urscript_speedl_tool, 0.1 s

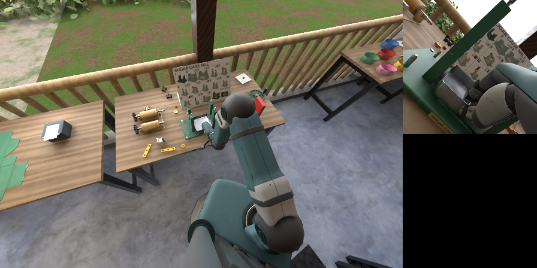R 24 826 501, -8 91 41, -34 -42 84, 0, tips 15 43 122, 21 54 125, 4 54 124. Base. Head 26 61. Camera 1626, 0 87 49, 100 0 0

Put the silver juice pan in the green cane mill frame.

speedl(in_tool([-0.011, -0.004, 0.010, 0.02, -0.04, -0.02]), a=5)
rq_move(255)
set_thumb([0.000, 0.000, 0.000])
set_index([0.000, 0.000, 0.000])
set_middle([0.000, 0.000, 0.000])
set_base([0.000, 0.000, 0.00])
set_head([0.00, 0.00])
